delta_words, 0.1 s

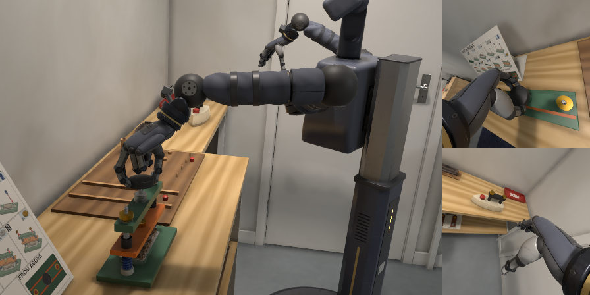R 239 341 2043, 0 100 0, -77 0 63, 96, tips 15 -12 123, 21 106 124, 4 106 125, -13 107 122, -28 104 102. L -153 423 961, 0 100 -1, 90 0 43, 46, tips 15 -16 124, 24 -77 125, 6 -77 125, -10 -42 56, -22 -42 51. Base. Camera 621, 2 33 94, 100 -6 0

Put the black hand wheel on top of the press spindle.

R right 0 L down 1 close 15t503469492i498517497m500515496r500500500l500500500 B500500500
